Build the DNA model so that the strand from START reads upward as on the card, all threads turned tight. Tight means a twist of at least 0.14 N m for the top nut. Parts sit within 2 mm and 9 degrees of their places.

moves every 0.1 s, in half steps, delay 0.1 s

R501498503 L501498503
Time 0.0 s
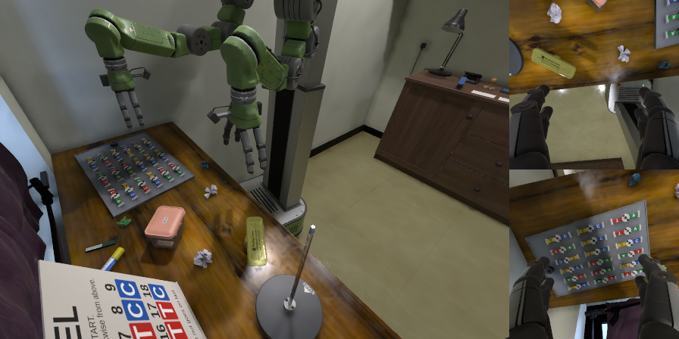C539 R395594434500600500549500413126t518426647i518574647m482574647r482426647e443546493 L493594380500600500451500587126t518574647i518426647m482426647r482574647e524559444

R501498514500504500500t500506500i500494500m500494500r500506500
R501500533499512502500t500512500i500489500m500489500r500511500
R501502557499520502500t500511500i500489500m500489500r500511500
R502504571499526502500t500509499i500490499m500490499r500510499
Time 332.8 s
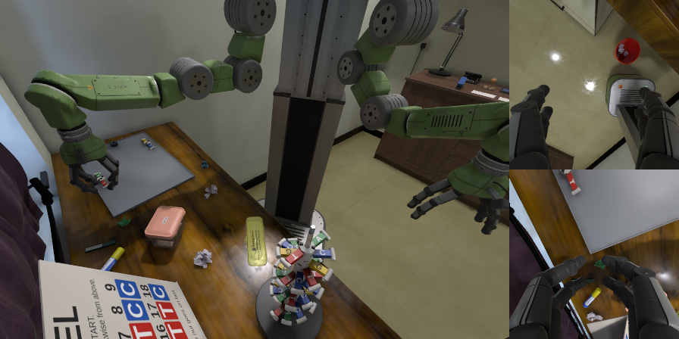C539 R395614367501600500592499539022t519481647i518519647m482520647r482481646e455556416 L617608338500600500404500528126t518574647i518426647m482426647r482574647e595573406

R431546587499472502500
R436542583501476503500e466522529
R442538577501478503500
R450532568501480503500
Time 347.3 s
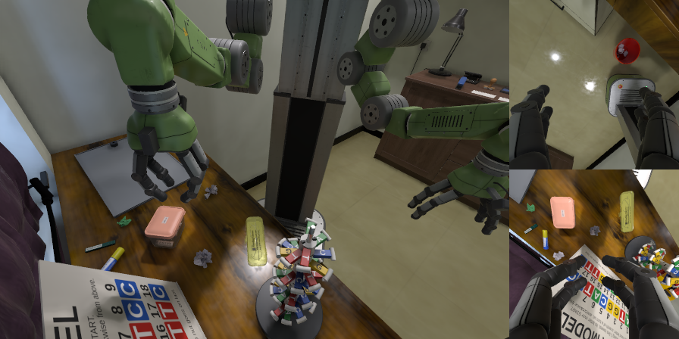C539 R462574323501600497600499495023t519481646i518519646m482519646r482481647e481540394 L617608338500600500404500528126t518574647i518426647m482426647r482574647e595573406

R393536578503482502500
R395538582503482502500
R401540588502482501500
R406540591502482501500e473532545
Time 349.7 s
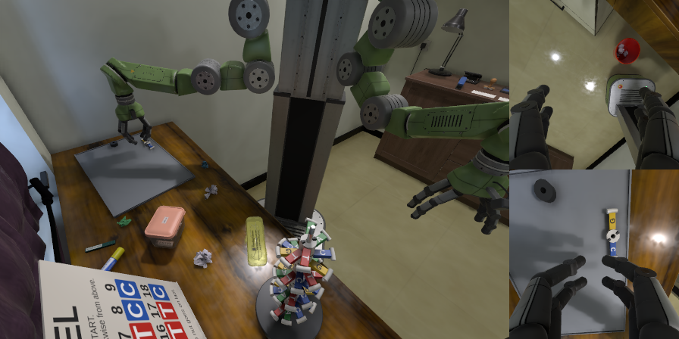C539 R385629452501600499576500565023t519481646i518519646m482519646r482481647e461565448 L617608338500600500404500528126t518574647i518426647m482426647r482574647e595574406

R500518554502494501500
R501514540502496501500
R503512523
R501508505
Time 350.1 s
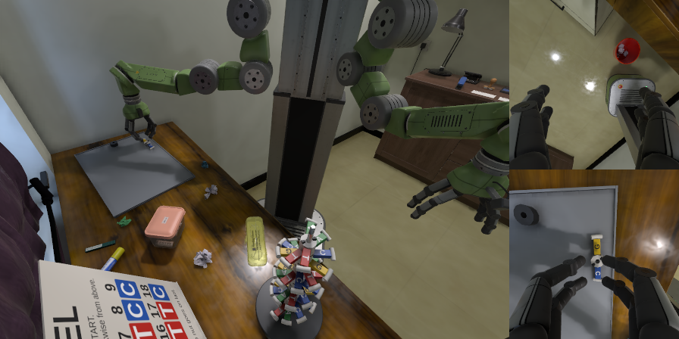C539 R384633463501600500573500568023t519481646i518519646m482519646r482481647e460566452 L617608338500600500404500528126t518574647i518426647m482426647r482574647e595574406

R500504500
hold
hold
hold
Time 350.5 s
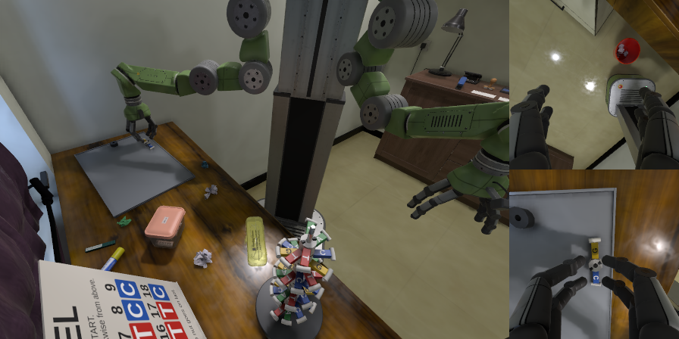C539 R384635465500600500573500569023t519481646i518519646m482519646r482481647e460567452 L617608338500600500404500528126t518574647i518426647m482426647r482574647e595574406

hold
R503498499
R505500499
R505500499
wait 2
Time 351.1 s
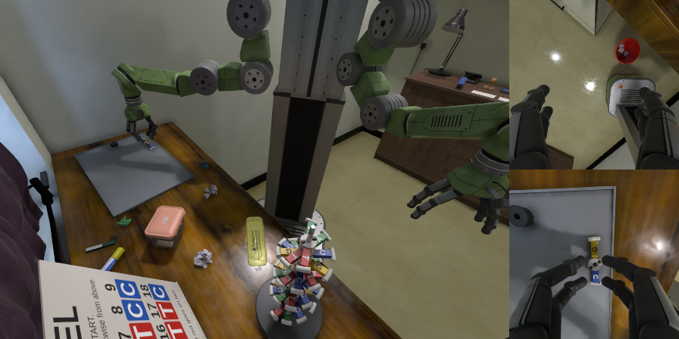C539 R385635465500600500573500569023t519481646i518519646m482519646r482481647e460567452 L617608338500600500404500528126t518574647i518426647m482426647r482574647e595574406

R503506502500498500500
R505516503500496500500
R505526503
R502528501
R502524501
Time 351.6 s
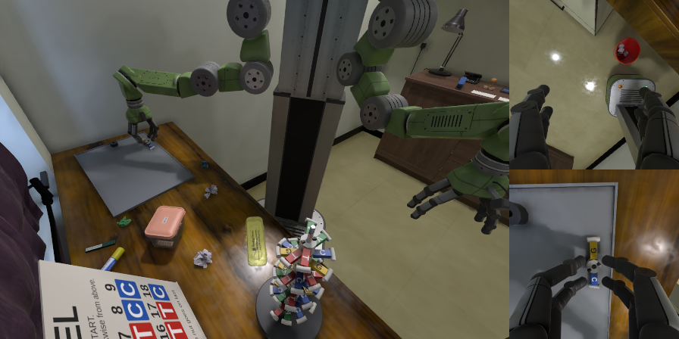C539 R385638465501600500571499570023t519481646i518519646m482519646r482481647e460568452 L617608338500600500404500528126t518574647i518426647m482426647r482574647e595574406

R502516501
R502508501499500502500
hold
hold
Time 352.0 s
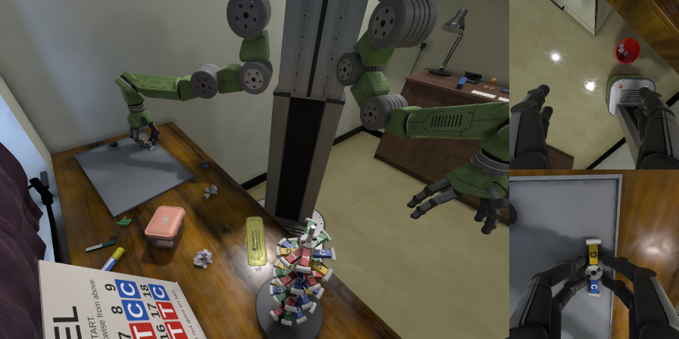C539 R385642465500600500571500570023t519481646i518519646m482519646r482481646e460570452 L617608338500600500404500528126t518574647i518426647m482426647r482574647e595574406

Rt500502500i500498500m500499500r500502500
Rt500504500i500496500m500496500r500505500
R500500500t500504500
Rt500504500i500496500m500496500r500505500
Rt500504500i500496500m500496500r500505500
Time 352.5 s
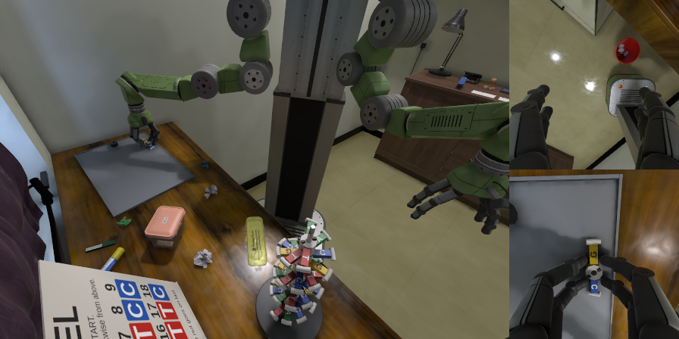C539 R385642465500600500572500570016t519484646i518516646m482517646r482484646e460570452 L617608338500600500404500528126t518574647i518426647m482426647r482574647e595574406

Rt500504500
R501500503500498500500t500504500i500496500m500496500r500505500
Rt499500500i500499500m500499500r500501500
R502500501t500509496i500486494m500486494r500514494
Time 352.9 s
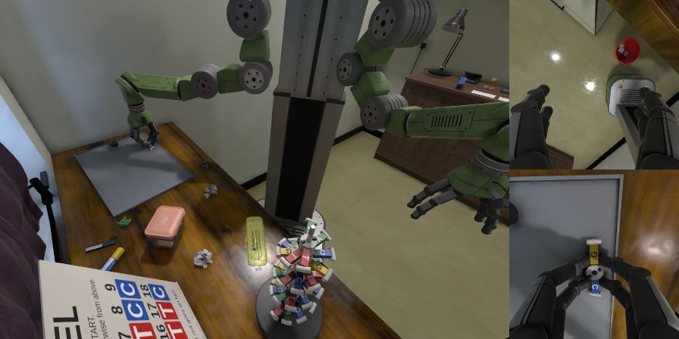C539 R385642465500600500571500570010t519488647i518514646m482514646r482488647e460570452 L617608338500600500404500528126t518574647i518426647m482426647r482574647e595574406

Rt500518490i500473486m500474486r500526485
R502494501t500524486i500466479m500466479r500534478
R502488501m500467480
R502476501r500533480
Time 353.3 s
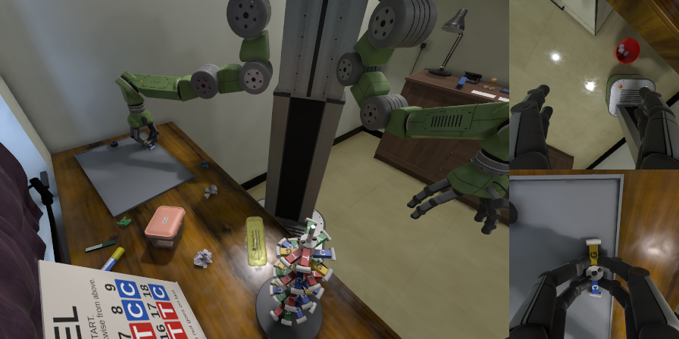C539 R385642465500600500571500571006t519490645i518511645m482512645r482490645e460570452 L617608338500600500404500528126t518574647i518426647m482426647r482574647e595574406

R503466499t500522488i500468480
R507464485r500532480
R511466469498502499500
R516468454498504496500
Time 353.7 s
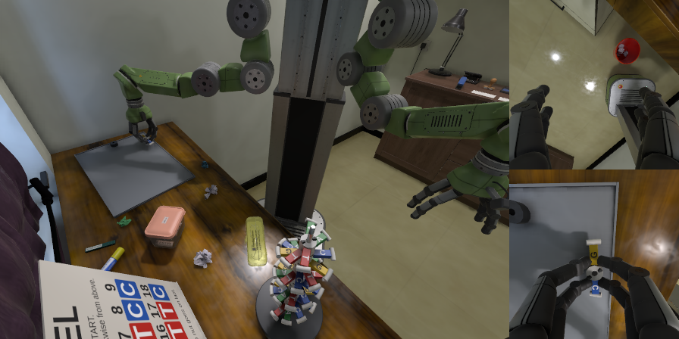C539 R385637465500600500571500570005t518490645i518511645m482512645r482490645e461568451 L617608338500600500404500528126t518574647i518426647m482426647r482574647e595574406

R521468442498506496500
R526466429498506496500e524504479
R529464420497508498500
R532462412497508498500
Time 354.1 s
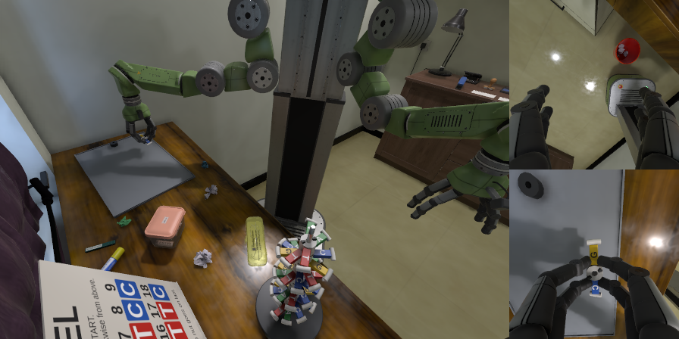C539 R390629452501600499573500568005t519490645i518511645m482512645r482490645e466567447 L617608338500600500404500528126t518574647i518426647m482426647r482574647e595574406

R536458405498508496500
R539456400496510495500
R542454395497510498500
R544452391497510498500
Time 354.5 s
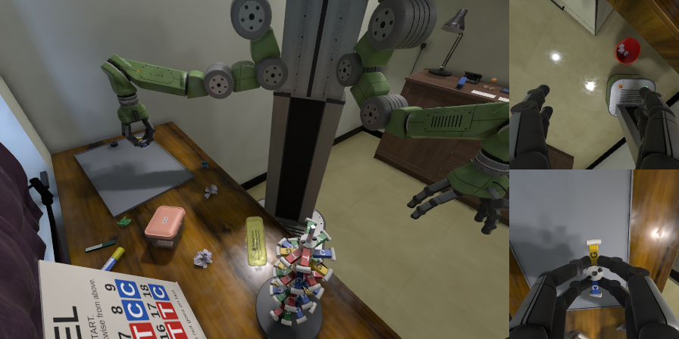C539 R397621432503600497578500563005t519490645i518511645m482512645r482490645e472566443 L617608338500600500404500528126t518574647i518426647m482426647r482574647e595574406

R546454388497510498500
R547458383498510496500
R551462379498510496500
R552466378497510498500
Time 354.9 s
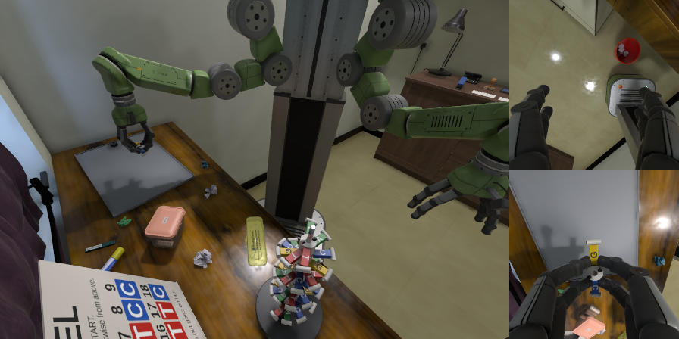C539 R407611408503600496582500557005t519490645i518511645m482512645r482490645e475565438 L617608338500600500404500528126t518574647i518426647m482426647r482574647e595574406

R554468379497510498500
R556468380498510499500
R558466383498510499500
R562464385500510500500
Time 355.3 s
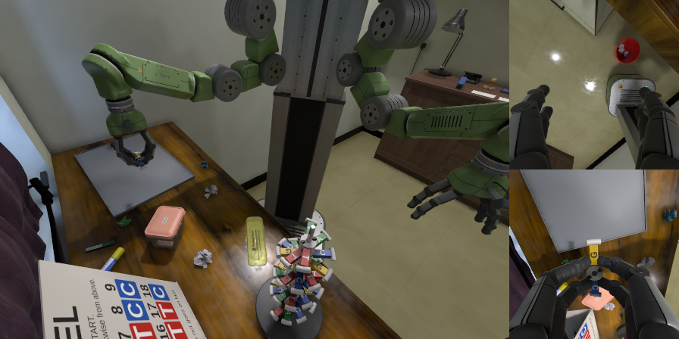C539 R418604382503600495586500551005t519490645i518511645m482512645r482490645e475564430 L617608338500600500404500528126t518574647i518426647m482426647r482574647e595574406

R563460386500508500500
R569458390500506500500
R574454393500506500500
R576450396502506501500e504478430 Le500498500
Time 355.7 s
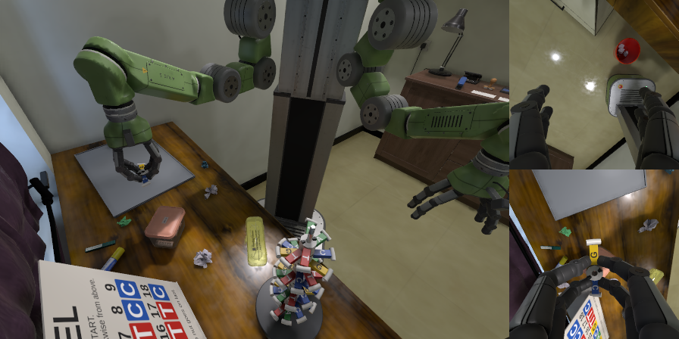C539 R430598361503600496589500546005t519490645i518511645m482512645r482490645e475560418 L617608338500600500404500528126t518574647i518426647m482426647r482574647e595574406

R580448401502506501500e512466430
R584446406501506503500e517448436 Le500500500
R586444411499506502500
R592444417500506500500
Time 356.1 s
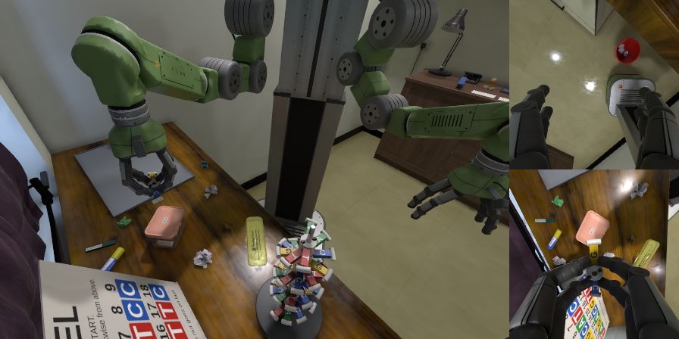C539 R449586336501600499591500541005t519490645i518511645m482512645r482490645e477551403 L617608338500600500404500528126t518574647i518426647m482426647r482574647e594573406

R595444419502506501500
R599446424
R603448429500504500500
R604450436
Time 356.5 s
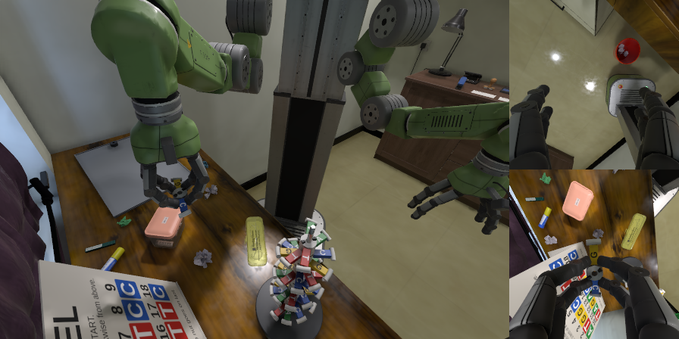C539 R469575319500600501593500538005t519490645i518511645m482512645r482490645e484540389 L617608338500600500404500528126t518574647i518426647m482426647r482574647e594574406

R604452443498504499500
R604458455
R602466463498502499500
R596478471498502499500
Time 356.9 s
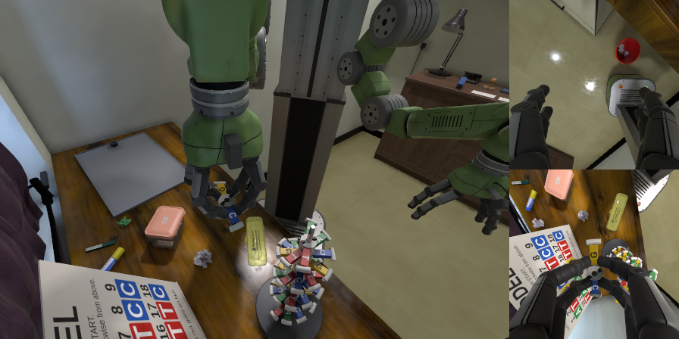C539 R492565306499600501594500535005t519490645i518511645m482512645r482490645e494530378 L617608338500600500404500528126t518574647i518426647m482426647r482574647e594574406

R591490477498504499500
R581502486
R572506492
R559510495497500498500
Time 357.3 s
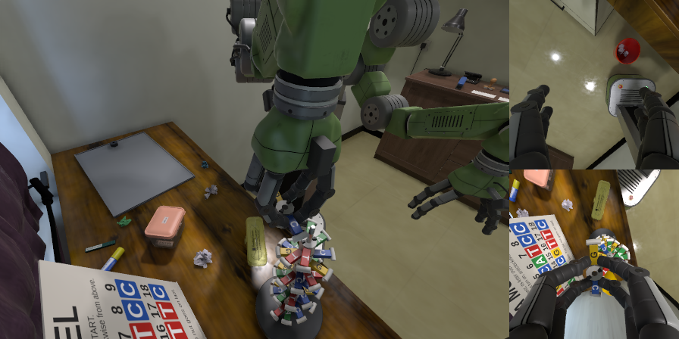C539 R511563301499600502594500533005t519490645i518511645m482512645r482490645e504527372 L618609338500600500404500528126t518574647i518426647m482426647r482574647e594574406

R542512500
R522510502
R505508503
hold
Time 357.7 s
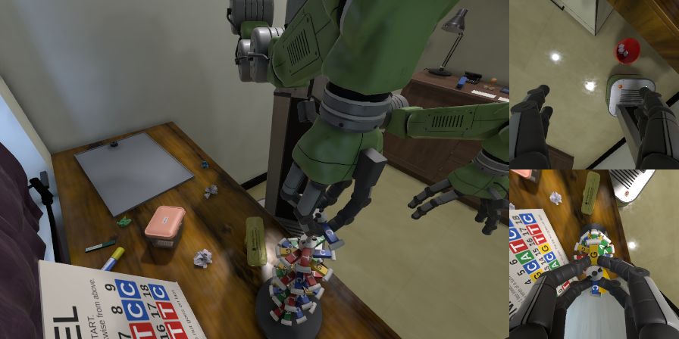C539 R522565300500600501594500533005t519490645i518511645m482512645r482490645e509530371 L618609338500600500404500528126t518574647i518426647m482426647r482574647e594573406

hold
hold
hold
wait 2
R494498506500502500500
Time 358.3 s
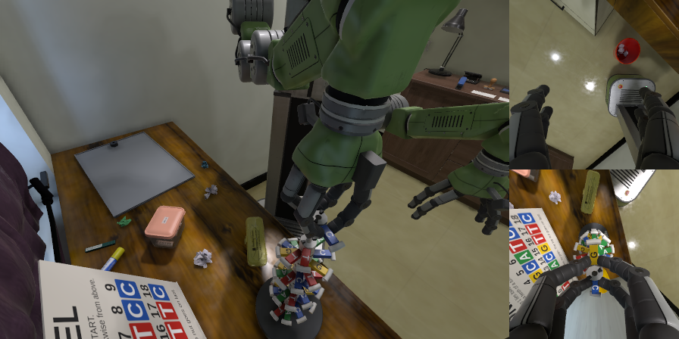C539 R521566300500600500594500533005t519490645i518511645m482512645r482490645e509531371 L617609338500600500404500528126t518574647i518426647m482426647r482574647e594573406

hold
hold
hold
R498502503500502500500
R498506503500504500500
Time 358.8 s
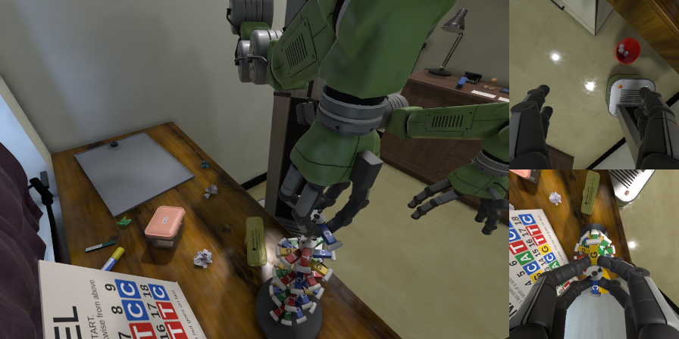C539 R521566300500600500595500532005t519490645i518511645m482512645r482490645e508531371 L617608338500600500404500528126t518574647i518426647m482426647r482574647e594573406

R497510505500504500500
R497514505
R498516503i499467480m499467481r499532481
R498514503
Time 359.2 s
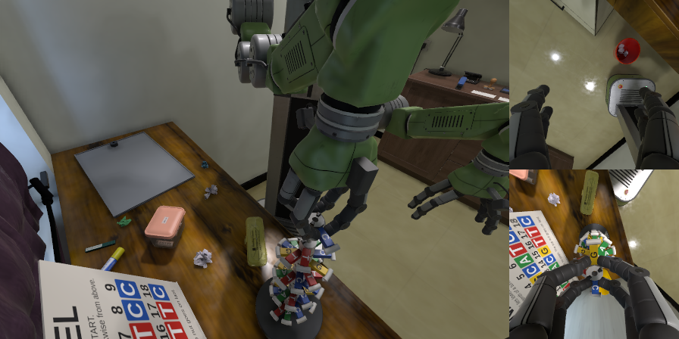C539 R521568300500600501595500530005t519490645i518511645m482512645r482490645e508533371 L617609338500600500404500528126t518574647i518426647m482426647r482574647e594573406

R500508504
Re499494506
hold
R498498503
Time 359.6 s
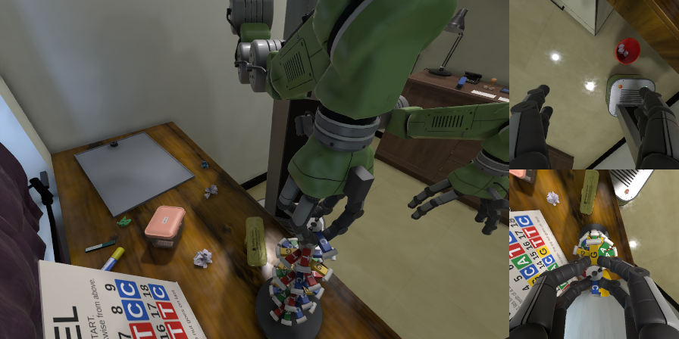C539 R521571300500600501595500530005t519490645i518511645m482512645r482490645e508535372 L617609338500600500404500528126t518574647i518426647m482426647r482574647e594573406

R498500503
R498506503
R498516503
R498524503
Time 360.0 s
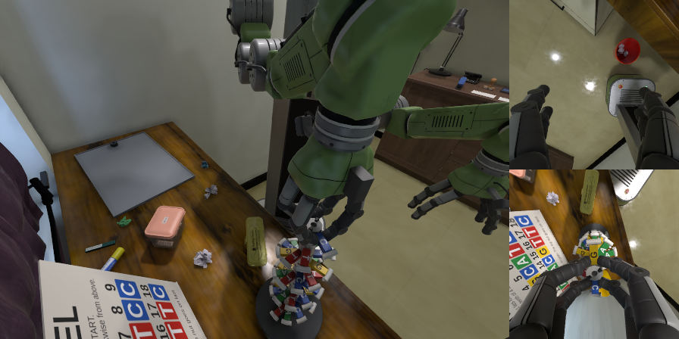C539 R521571300500600500595500530005t519490645i518511645m482512645r482490645e508535372 L617608338500600500404500528126t518574647i518426647m482426647r482574647e594573406

R498528503
R498524503i499467479m499468480r499532480
R498514503
R498504503
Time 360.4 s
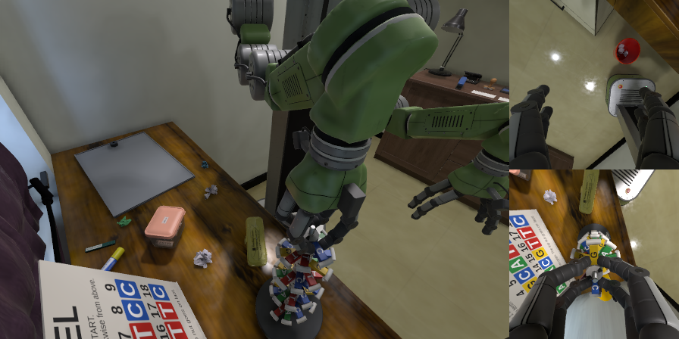C539 R521577300500600501595500530005t519490645i518511645m482512645r482490645e508540372 L617609338500600500404500528126t518574647i518426647m482426647r482574647e594573406

Ri499467480m499468481r499532481
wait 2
Rt500511495i499482492m499482492r499517492
Rt500499500i500499500m500499500r500501500
R498500503i500501500m500501500r500499500
R498500503t500499500i500501500m500501500r500499500
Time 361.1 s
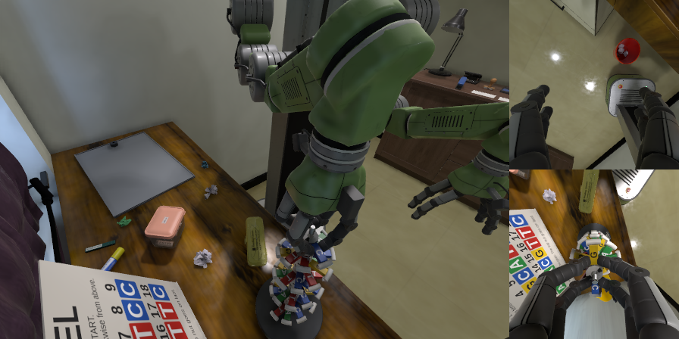C539 R521577300500600500595500530007t519489646i518512646m482512646r482489646e508541372 L617608338500600500404500528126t518574647i518426647m482426647r482574647e594573406

Rt500499500i500501500m500501500r500499500
R498498503t500498500i500502500m500502500r500498500
R500490504t500490500i500509500m500509500r500489500
R500480504t500488500i500513500m500513500r500486500
R501464503t500490501i500510501m500510501
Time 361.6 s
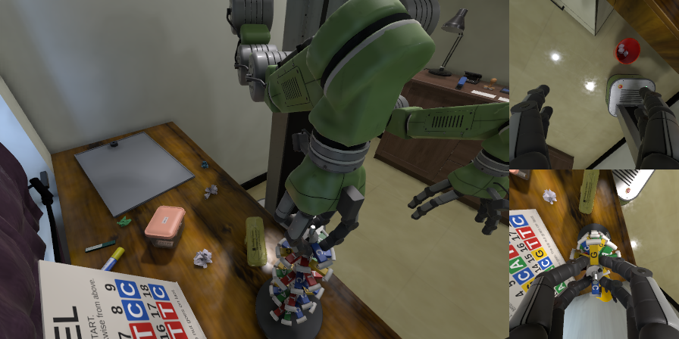C539 R521577300500600501595500530016t519484646i518516646m482517646r482485646e508540372 L617609338500600500404500528126t518574647i518426647m482426647r482574647e594573406

R498452503
R498446503
R495444504i500501500
R483454506500502500500
